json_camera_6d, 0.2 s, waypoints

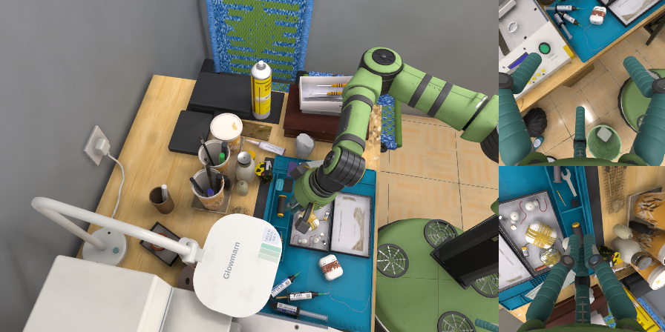R 103 102 870, -35 44 83, -92 0 -39, 8. L 390 336 633, -63 -7 77, 44 -85 29, 102. Camera 949, -3 -47 -88
{"right": {"position": [0.103, 0.102, 0.870], "rotation": [0.169, 0.899, -0.404, -0.922, 0.000, -0.386], "gripper": 0.008}, "left": {"position": [0.390, 0.336, 0.633], "rotation": [-0.637, -0.523, -0.566, 0.441, -0.850, 0.288], "gripper": 0.102}}

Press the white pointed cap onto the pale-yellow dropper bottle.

{"right": {"position": [0.044, 0.057, 0.887], "rotation": [-0.315, 0.893, -0.320, -0.837, -0.420, -0.349], "gripper": 0.007}, "left": {"position": [0.390, 0.336, 0.633], "rotation": [-0.637, -0.523, -0.566, 0.442, -0.850, 0.288], "gripper": 0.102}}
